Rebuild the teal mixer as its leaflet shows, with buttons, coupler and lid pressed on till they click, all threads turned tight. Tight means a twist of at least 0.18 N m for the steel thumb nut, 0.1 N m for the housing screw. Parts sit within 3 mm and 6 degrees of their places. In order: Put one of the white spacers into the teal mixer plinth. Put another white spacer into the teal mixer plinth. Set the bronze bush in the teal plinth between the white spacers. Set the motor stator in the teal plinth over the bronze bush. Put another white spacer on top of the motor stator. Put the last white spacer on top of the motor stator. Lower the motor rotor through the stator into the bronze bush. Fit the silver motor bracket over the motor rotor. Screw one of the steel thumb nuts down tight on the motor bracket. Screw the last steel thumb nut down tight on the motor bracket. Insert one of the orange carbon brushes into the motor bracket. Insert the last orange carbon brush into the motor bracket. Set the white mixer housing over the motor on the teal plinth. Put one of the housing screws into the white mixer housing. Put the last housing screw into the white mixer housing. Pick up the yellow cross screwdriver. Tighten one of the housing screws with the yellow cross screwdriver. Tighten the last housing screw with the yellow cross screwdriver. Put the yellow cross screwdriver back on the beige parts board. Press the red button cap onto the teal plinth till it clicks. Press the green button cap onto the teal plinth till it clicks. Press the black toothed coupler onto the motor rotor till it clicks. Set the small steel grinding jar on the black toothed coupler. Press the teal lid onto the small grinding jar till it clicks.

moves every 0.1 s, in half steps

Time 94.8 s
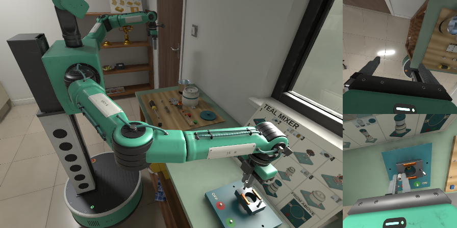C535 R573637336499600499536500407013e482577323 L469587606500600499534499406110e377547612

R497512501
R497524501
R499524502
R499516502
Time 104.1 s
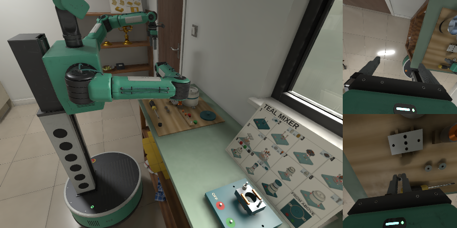C535 R490651513501600500536499407013e513587423 L469588607500600499534499406110e377547612

R535482421
R541486409e515488411
R544488403e511486401
R544486403e505488404
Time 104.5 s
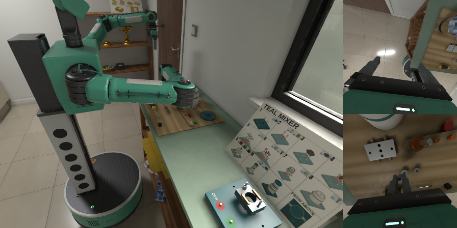C535 R499648494500600500536500407013e517584403 L469587606500600499534499406110e377547612

R544486403e500488402
R544486403
R544486403
R544486403
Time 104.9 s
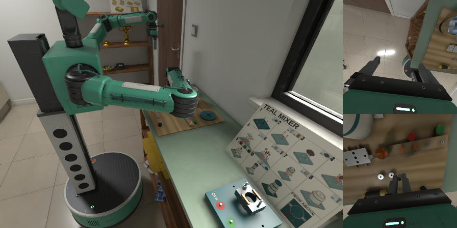C535 R509645473500600500536500407013e515582381 L469587606500600499534499406110e376547612

R544486403e478488409
R544486403e474486413
R544486403e469490413
R544488403e466490416
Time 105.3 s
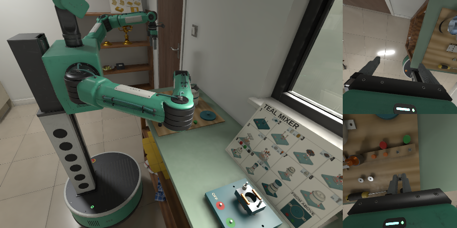C535 R518642452500600500536500407013e509579360 L469587606500600499534499406110e376547612

R544486403
R544484403
R544486403
R544486403
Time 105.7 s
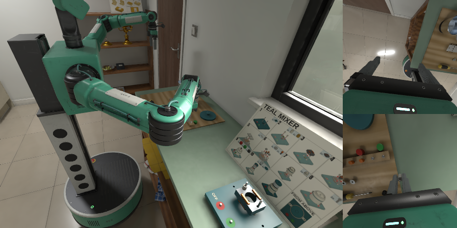C535 R528639431500600500536500407013e500578343 L469587606500600499534499406110e377547612

R544486403e459494444
R544488403e461490449
R541488404e461492456
R541486404
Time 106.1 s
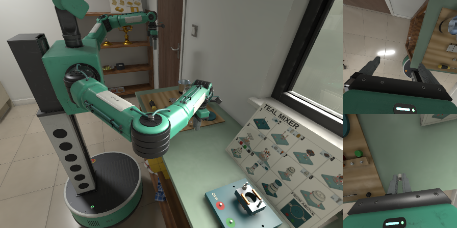C535 R538637410500600500536500407013e490577330 L469587606500600499534499406110e377547612

R544484403
R544486403
R543488405
R543486405
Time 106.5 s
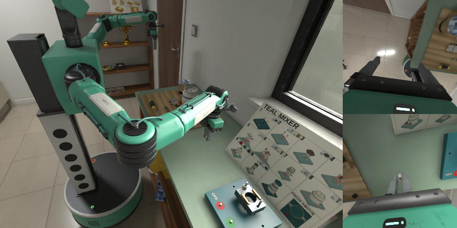C535 R548634389500600500536500407013e482577323 L469587606500600499534499406110e377547612

R541486404
R541486404e487492489 Le503498499
R542486407498500499500
R542484407
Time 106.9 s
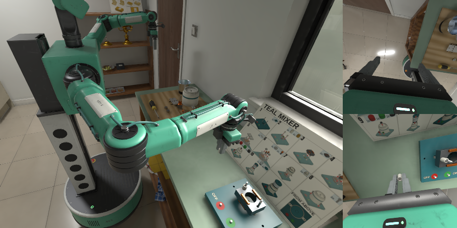C535 R558631367500600500536500407013e478576320 L469587606500600499534499406110e377547612

R543486405
R543486405
R540486406
R542486407
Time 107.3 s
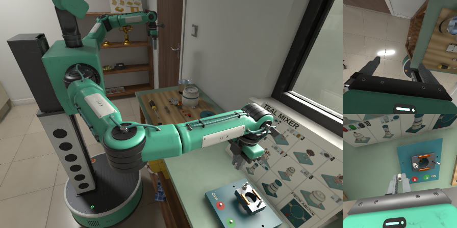C535 R567628346499600500536500407013e478576320 L469587606500600499534499406110e377547612

R542486407e525492521
R541486409e530488526
R537490416
R534498427
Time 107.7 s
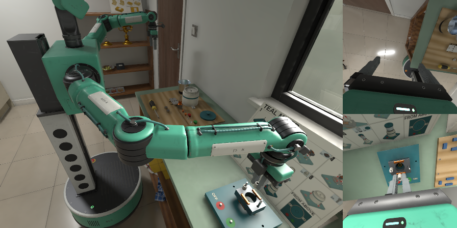C535 R577626326499600500536500407013e484574324 L469587606500600499534499406110e377547612

R521514457
R508524484
R499516497
hold
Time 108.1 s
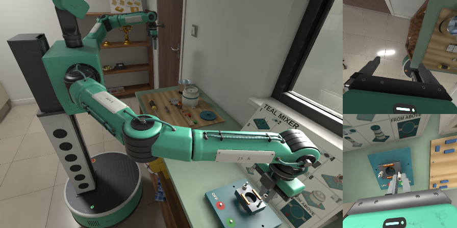C535 R580630320500600499536499407013e487576327 L469587606500600499534499406110e377547612

hold
hold
hold
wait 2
R496496504
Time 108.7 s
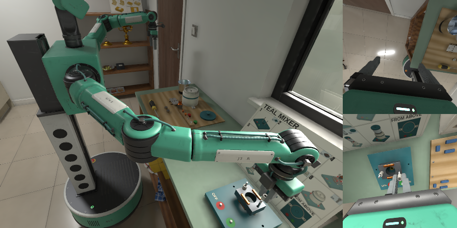C535 R580630320500600499536499407013e487576327 L469587606500600499534499406110e377547612

hold
hold
hold
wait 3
R497500501
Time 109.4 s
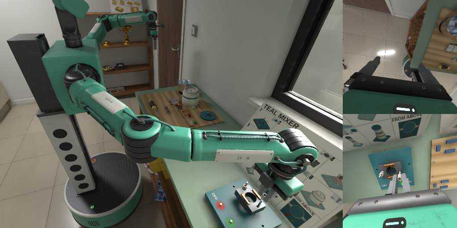C535 R580630320500600499536499407013e486576327 L469587606500600499534499406110e377547612

R497504501
R497508501
R498510499
R498508499
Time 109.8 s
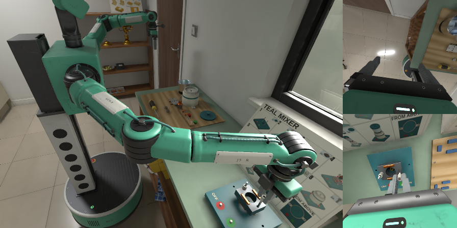C535 R580632320500600499536499407013e486576327 L469587606500600499534499406110e377547612

R497508501
R497508501
R497508501
R497508501
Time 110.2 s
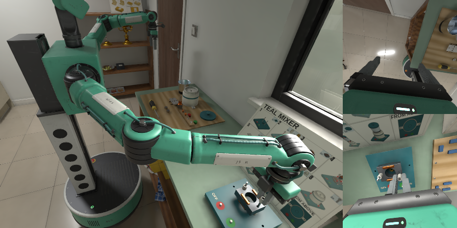C535 R580635320500600499536499407013e487577327 L469587606500600499534499406110e377547612

R497508501
R498508499
R498508499
hold
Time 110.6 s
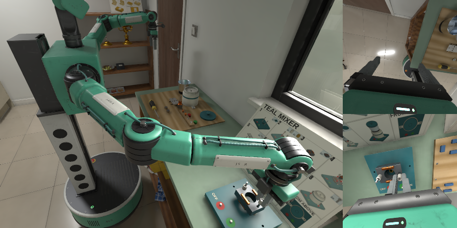C535 R580637320500600499536499407013e487578327 L469587606500600499534499406110e377547612

hold
hold
R497510501
R497522501
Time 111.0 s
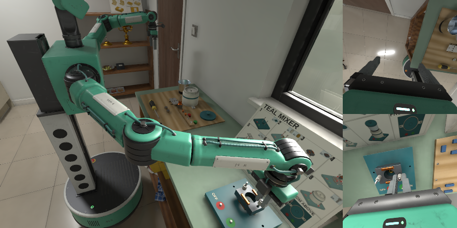C535 R580639320500600499536499407013e487578327 L469587606500600499534499406110e377547612

R497524501
R498516499
R497506501
R497500501
